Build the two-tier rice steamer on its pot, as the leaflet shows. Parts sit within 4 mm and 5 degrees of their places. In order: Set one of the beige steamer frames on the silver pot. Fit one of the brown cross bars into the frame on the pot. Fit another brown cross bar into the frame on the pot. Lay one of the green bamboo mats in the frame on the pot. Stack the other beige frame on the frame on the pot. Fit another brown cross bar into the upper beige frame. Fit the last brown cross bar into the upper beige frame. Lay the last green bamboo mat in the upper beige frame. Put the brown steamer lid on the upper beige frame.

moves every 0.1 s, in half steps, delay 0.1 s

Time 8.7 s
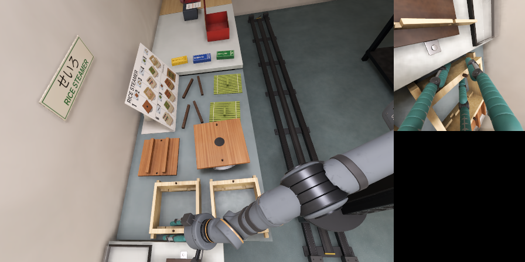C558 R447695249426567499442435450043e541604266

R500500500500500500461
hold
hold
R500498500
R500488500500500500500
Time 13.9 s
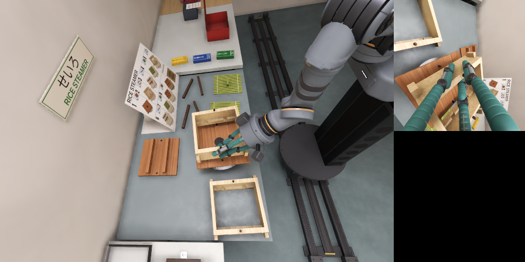C558 R497661313426567494446436445026e561553326

hold
hold
hold
hold
R501502493
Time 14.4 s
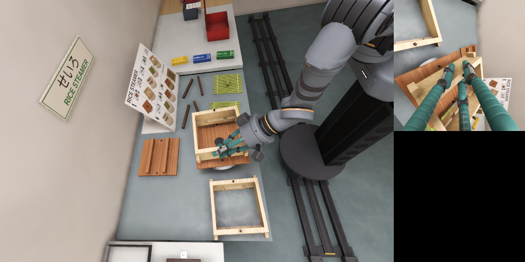C558 R497661314426567494446436445026e561553327

R502506489
R502512489
R503514494
R501510499
R501502501501500501500
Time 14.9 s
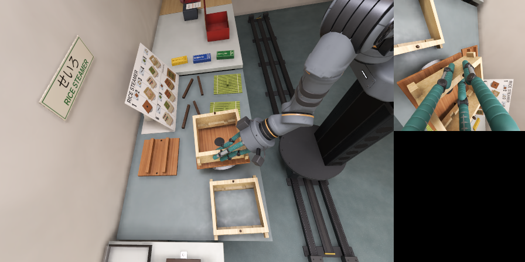C558 R497664312426567494446436445026e561556324

R501498501
hold
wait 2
R501504501504500501500
R501510501507502501500
R501510501
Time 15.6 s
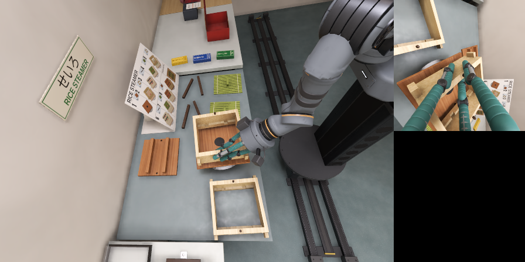C558 R497665312426567494446436445026e561558323

R501506499
R501506501
R501508501
R501510501
R500510500
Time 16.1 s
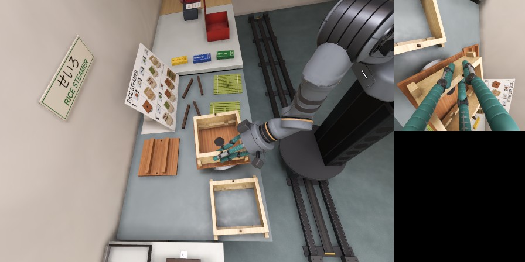C558 R497667312426567496446437445026e560560322

R500508500
R501508501
hold
hold
R500502500500500500514
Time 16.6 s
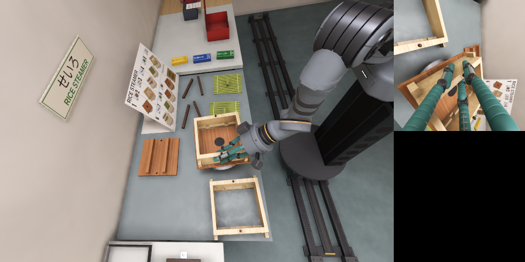C558 R497669312426567495446437445026e559562322

hold
hold
hold
hold
hold
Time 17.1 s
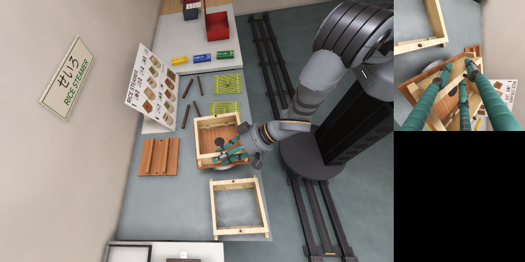C558 R497670312426567495446437445040e559562322

hold
hold
R501500499
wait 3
R499486499500500500510
R499468499
R500440500
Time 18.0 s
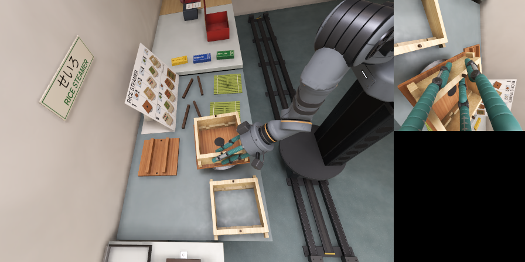C558 R497666312426567495446436445047e560559322

R500418503
R499412507499502499500
R496424513496508499500
R491450524490516499500
R488474536484522499500
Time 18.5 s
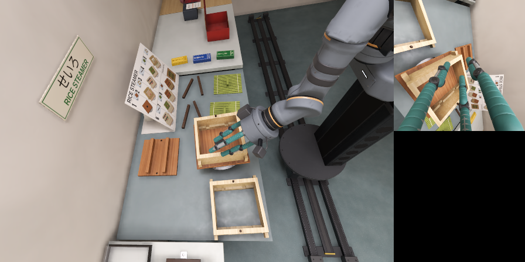C558 R496647314426567497443435450050e569543330

R483490547482528499500
R482498551480530501500
R482500554477532501500
R483502556477532501500
R483502553480532501500
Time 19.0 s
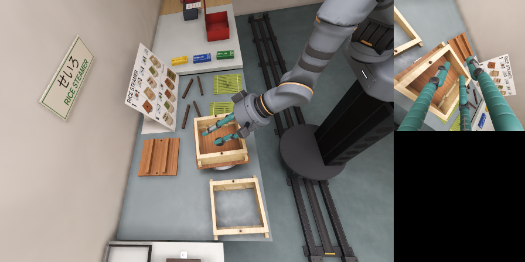C558 R492646328427568504433428481050e565541337

R483502553480532501500
R485500551479532502500
R483500553479532502500
R482500554479530502500
R483502553479530502500
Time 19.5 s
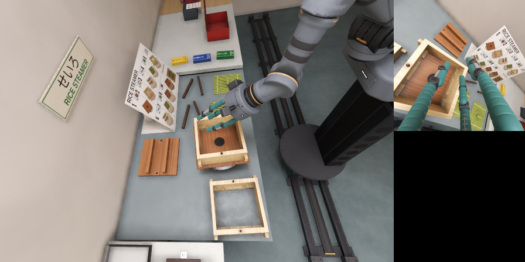C558 R487646342428569512433427516050e562541344

R485502554479532505500
R483502553479532505500
R483500553480532503500
R483500553480532503500
R483500553480532506500
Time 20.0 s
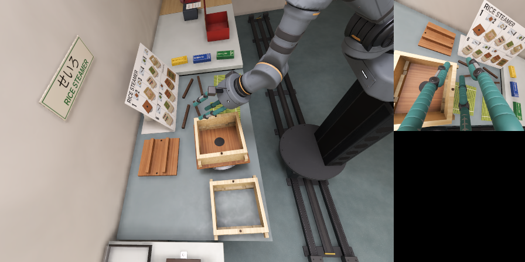C558 R482646356431569520445432548050e558542351

R485502554480532506500
R483502553480532506500
R483504553480532506500
R483506553480532506500
R485508551480530506500
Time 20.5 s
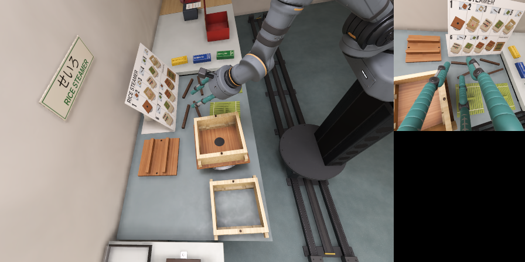C558 R478647371434570527467441574050e554544358

R485508551480532509500
R483506553480532509500
R483506553480532509500
R483508553482532508500
R483508553483532509500
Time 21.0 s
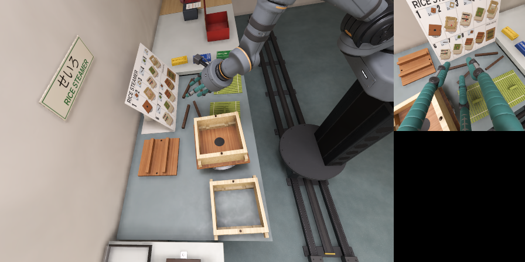C558 R473649385438571533496455589050e550547365

R485508551482532510500
R485508551482532510500
R483506553482532510500
R483508553483532512500
R485508551483532512500
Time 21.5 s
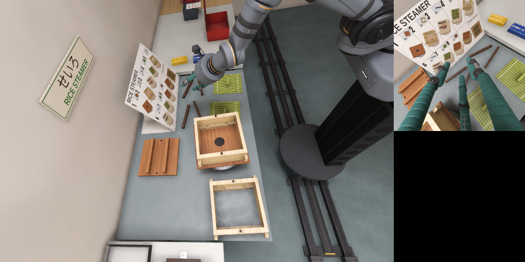C558 R469652399442571540527471592050e546551371

R485508551483532512500
R483506553483532512500
R483506553483530512500
R483506553485530513500
R483508553485532513500
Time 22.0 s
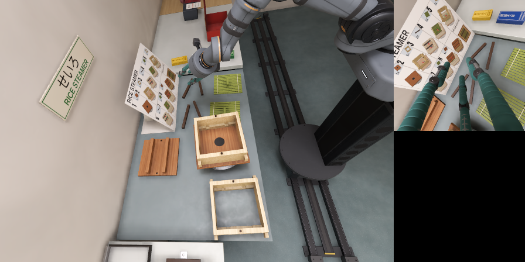C558 R464654413447572545556489582050e542556378

R485508551485532513500
R485506551485532513500
R483506553485532513500
R482506551486532515500
R483508553486532515500
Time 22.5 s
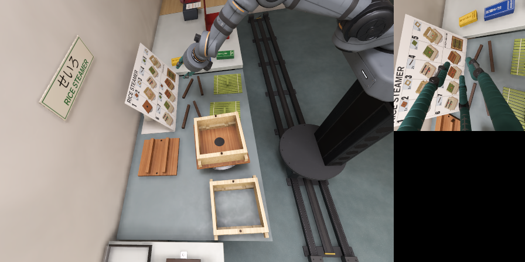C558 R460656427453573550578508562050e539563386

R483508550486532515500
R483506553486532515500
R482506551488532516500
R485508551488532516500
R486508544489528514500
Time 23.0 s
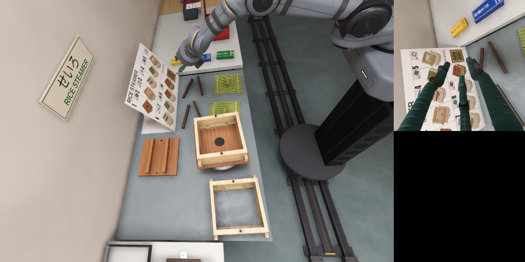C558 R455658441459574554591526533050e535573393

R487504540492524512500
R490502529495516509500
R495502517497510506500
R497502509499504504500
R499500501
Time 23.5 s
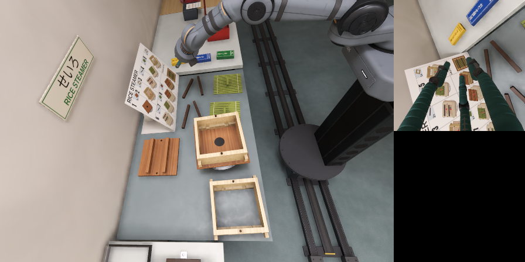C558 R453659447462574556592534519050e534579397

hold
hold
hold
R500508500e499510499
R500522500e500524500
R500536500e499538501
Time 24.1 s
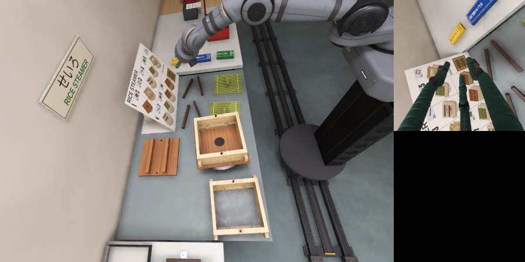C558 R453661447462574556592534519050e534582397

R500548500e500548500
R500556500e497554500
R500556500e497556500
R499550499e499550501
R500548500e499548501
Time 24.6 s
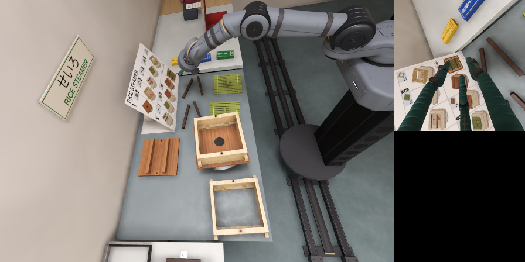C558 R453675447462574556592534519050e534595397

R500546500e500546500
R500546500e500546500
R500542500e500544500
R500536500e500538500
R500522500e500526500
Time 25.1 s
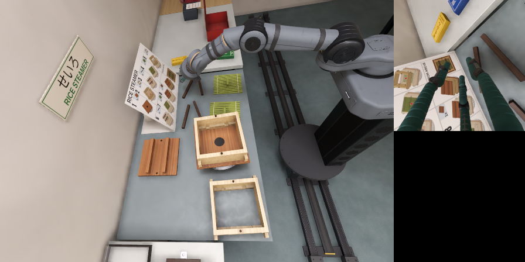C558 R453687447462573556592534519050e534607397

hold
hold
hold
hold
hold
R501500501500502500521
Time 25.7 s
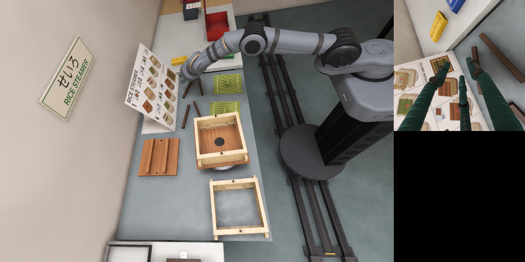C558 R453688447462573556592534519050e534608397

R504500501
hold
hold
hold
hold
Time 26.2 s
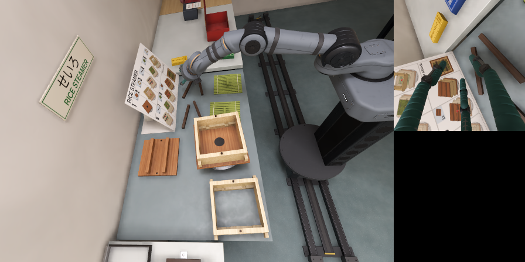C558 R454688448462573556592534518071e534608397

hold
R501512501
R501524501
R499534501
R499540499
R500542500
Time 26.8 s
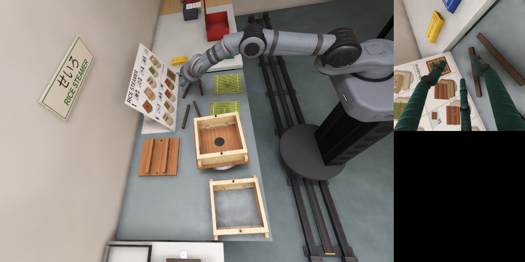C558 R454693448462574556592534518071e534613397

R500538500500500500500
R500526500
R500516500
hold
hold
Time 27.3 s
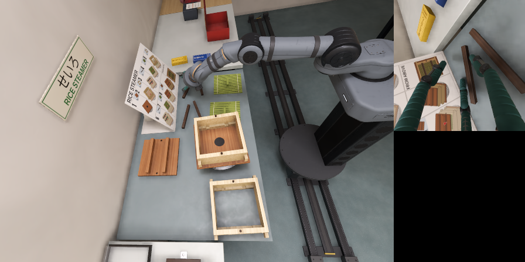C558 R454700448462574556592534518071e533619398

R500504500500500500460
R500508500500500500460
R500510500500500500490
R499510501499500499460
R497512503500500500460
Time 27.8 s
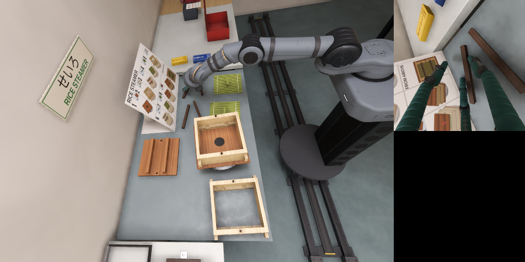C558 R454701447462574556593533518061e533619397

R499512504
R500512506
hold
hold
hold
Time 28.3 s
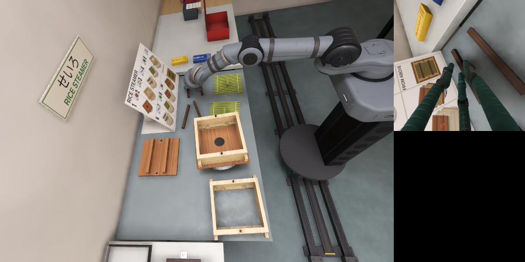C558 R454702448462574556593534518023e533620398

R499502501500500500497
hold
hold
hold
R500500500500500500490
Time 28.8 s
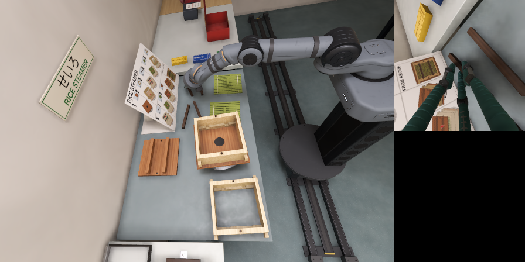C558 R454702448463574557593534518021e533621398

R500500500500500500490
R500502500500498500490
R500500500500498500491
R500498500500500500491
R500486500500500500491
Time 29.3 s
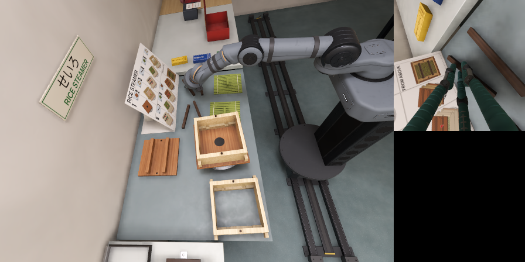C558 R454702448462574556592534518017e533620398

R500472497
R504456490500494500500
R508448480497488500500
R513446466496478502500
R518450454496470502500
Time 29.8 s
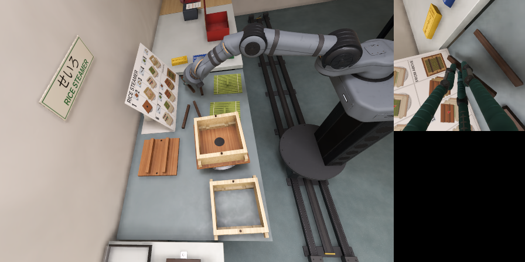C558 R455691444456574551590535527017e536604396

R522456444494464500500
R524462440494462500500
R524464440493462499500
R525466438493462499500
R526464440493462499500
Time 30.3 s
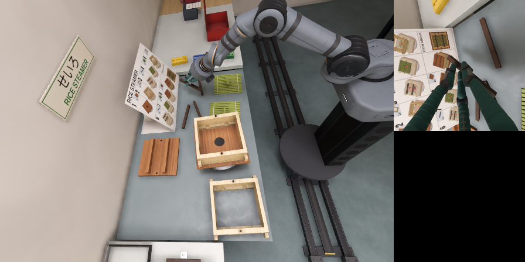C558 R461680428441575529575538554017e547586392

R525464441493462499500
R525464441494462497500
R524466443494462497500
R524464443494462497500
R522464441494460497500e523466511
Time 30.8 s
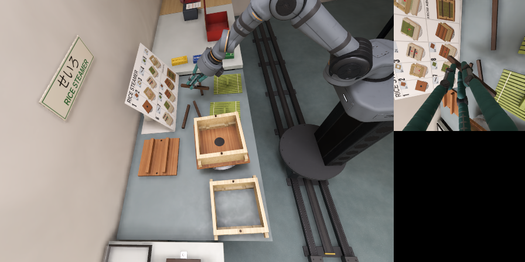C558 R468670412437577504554540574017e556574392

R522464441494460497500
R524464443494460497500
R524462443494460497500
R524464443494460495500
R522464441494460495500
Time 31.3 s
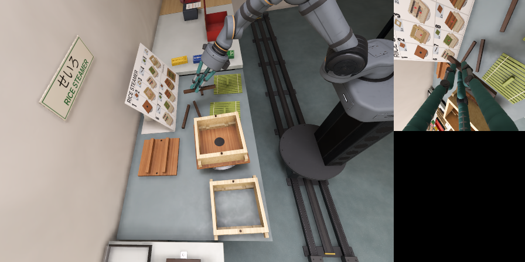C558 R475660396442579478526543587017e562566394

R522462441496460496500
R524462443496460496500
R524464443497462494500
R522468444497462494500
R521476443498460496500
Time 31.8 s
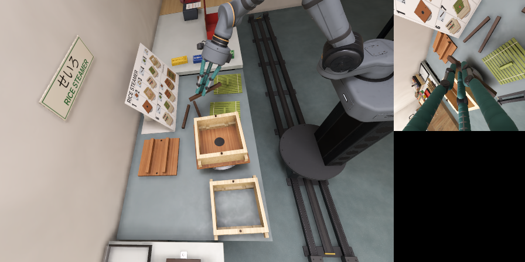C558 R483651380458580458497545589017e563563394

R524486443498460496500
R524494443497462494500
R525498441497462494500
R527498443498460496500
R527498443500462494500
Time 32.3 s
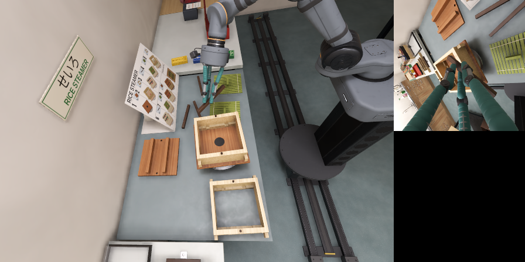C558 R490649365480581446467547582017e558566393

R527498443500462494500
R528498441501462496500
R528498444501462496500
R528498444503462494500
R528498444503462494500
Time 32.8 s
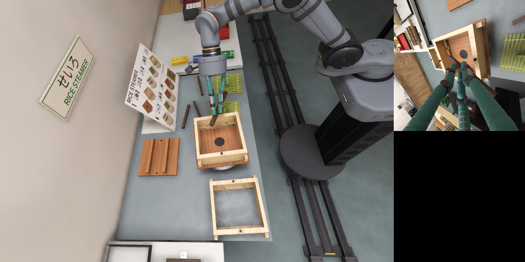C558 R498648350504583444443547567017e552571387

R527498443501462496500
R528500444501462496500
R527500448501464496500
R523502453503468497500
R519510463503474497500
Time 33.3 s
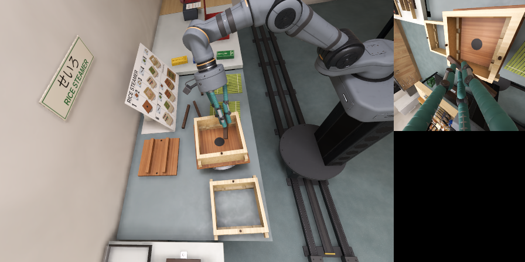C558 R505648336525584451425548545017e545579377

R515516470501480499500
R507522484
R501524496500498500500
R501516501
R500504500500500500500
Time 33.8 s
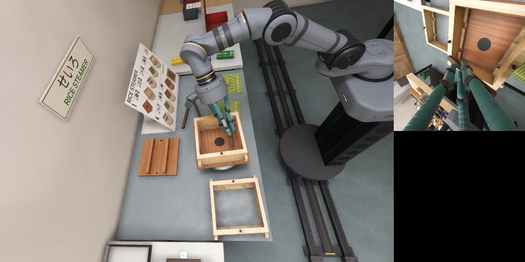C558 R507653332530584455422549539017e543583374

hold
hold
hold
R499506499499498501500
R499512499499496501500
R497514497499496501500
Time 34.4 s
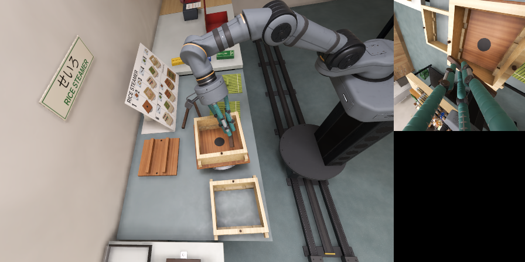C558 R507653331530584455421548538017e543584373

R497512497
R499520499499498501500
R500532500
R499540501
R500540500
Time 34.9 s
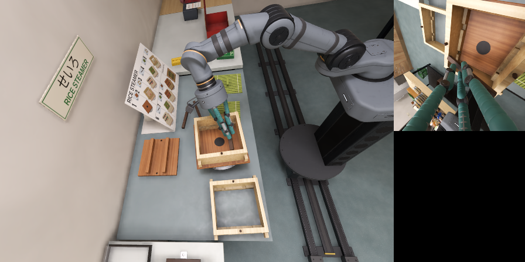C558 R507660331530584454420548535017e541586373

R501536501499500501500
R499528501496502502500
R497522503486502500500
R499518504476500499500
R499518504472500498500
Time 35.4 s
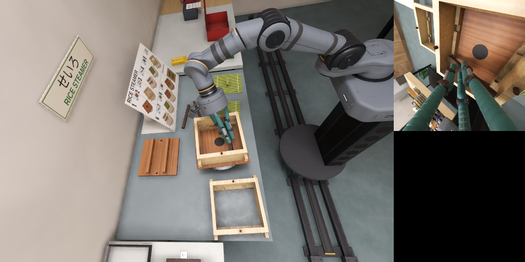C558 R507668331530580448420551532017e539589377

R499516504474500498500
R500514503480500498500
R501510501487500499500
R500508500
R500506500
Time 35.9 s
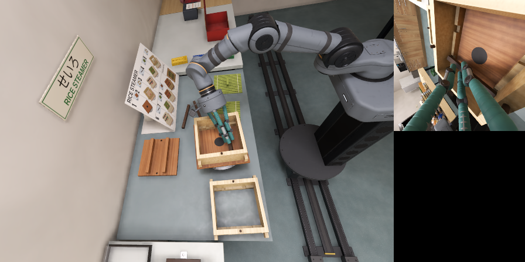C558 R507672332531569435421557522017e537595383

R497504500500500500500
R496502499499500501500
R499502499499500513500
R503502500498500523500
R506504500498500531500
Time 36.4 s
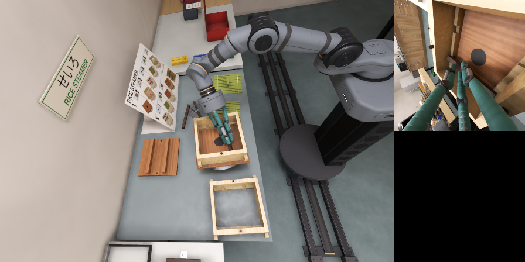C558 R507672332527570434418552522017e539590383

R506508500500498533500
R506508500500498533500
R504508501498498528500
R504506501499500518500
R501502501
